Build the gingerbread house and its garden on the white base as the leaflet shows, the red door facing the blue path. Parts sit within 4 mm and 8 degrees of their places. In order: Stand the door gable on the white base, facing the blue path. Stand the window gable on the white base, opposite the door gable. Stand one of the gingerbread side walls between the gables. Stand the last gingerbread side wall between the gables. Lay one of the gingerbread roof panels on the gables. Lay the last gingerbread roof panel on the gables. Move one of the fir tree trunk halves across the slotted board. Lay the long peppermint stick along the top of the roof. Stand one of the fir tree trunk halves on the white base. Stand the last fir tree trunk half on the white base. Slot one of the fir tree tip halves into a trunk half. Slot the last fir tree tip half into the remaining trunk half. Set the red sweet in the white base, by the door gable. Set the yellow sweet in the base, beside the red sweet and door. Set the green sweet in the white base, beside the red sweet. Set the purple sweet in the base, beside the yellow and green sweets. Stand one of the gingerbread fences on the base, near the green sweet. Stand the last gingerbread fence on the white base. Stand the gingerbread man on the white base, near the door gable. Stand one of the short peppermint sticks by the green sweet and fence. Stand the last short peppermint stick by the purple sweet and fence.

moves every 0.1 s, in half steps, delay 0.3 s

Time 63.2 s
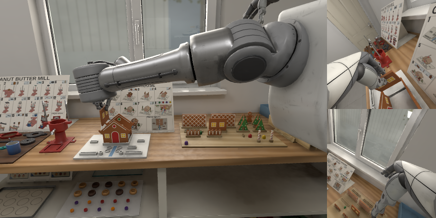C516 R595469481470594513480481596104t509490633i525612635m507613635r489613631e695461460 L423560479495600508600505499002t517459635i527442636m507441635r489453560e450515385

Lt501484495
Lt501484495
Lt501484494
Lt501484494
Lt501484494
Lt501484495
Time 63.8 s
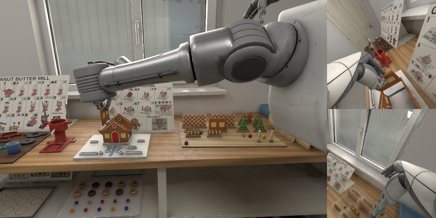C516 R595469481470594513480481596104t509490633i525612635m507613635r489613631e695461460 L424560480495600508600505498002t517460635i527442636m507441635r489453560e450516385

Lt501484495
L502498497500498500500t501484495
L502500497500494500500t501484494
L502502497498492499500t501484494
L504502498498494499500t501484494
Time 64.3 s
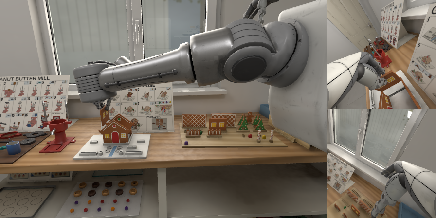C516 R595469481470594513480481596104t509490633i525612635m507613635r489613631e695461460 L424560480495600508600505499002t517460635i527442636m507441635r489453560e450515385

L504502498500496500500t501484494
L502508497t501484495
L501510494t501484495
L503508490t501484495
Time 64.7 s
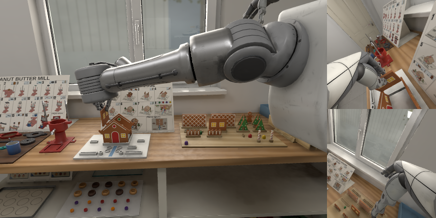C516 R595469481470594513480481596104t509490633i525612635m507613635r489613631e695461460 L424561479495600507600505503002t517459635i527442636m507441635r489453560e451516386

L502506492498500499500t501484494
L503508499496500500500t501484494
L504510505493500500500t501484494
L502514508490500501500t501484494
